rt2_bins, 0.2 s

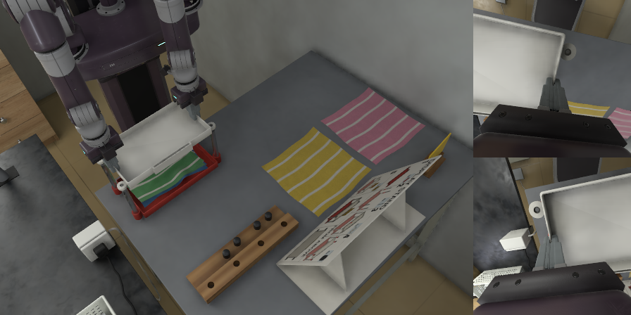R 351 -230 194, 0 0 -100, -14 99 0, 3. L 314 55 192, 0 0 -100, -14 99 0, 3. Base. Camera 1157 -249 1122, -54 27 -80, 54 84 -8

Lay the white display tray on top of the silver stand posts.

0 128 128 126 128 128 128 255 128 128 126 128 128 128 255 128 128 128
